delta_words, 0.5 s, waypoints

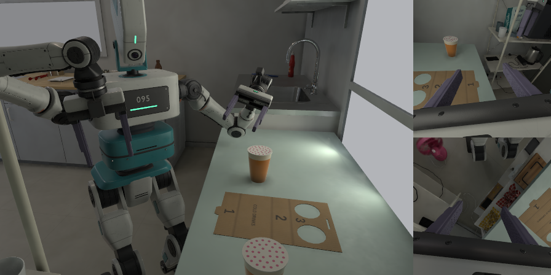R -251 306 649, 7 99 8, 93 -10 35, 90. L 110 296 890, -42 35 -83, -90 -29 33, 95. Base. Camera 545, 0 37 93, 100 1 0

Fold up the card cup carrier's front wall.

R right 70 down 50 away 30 tipaway 13 cw 31 tipright 9 close 33 L right 40 down 20 near 40 tipaway 1 cw 2 tipright 11 B500500500
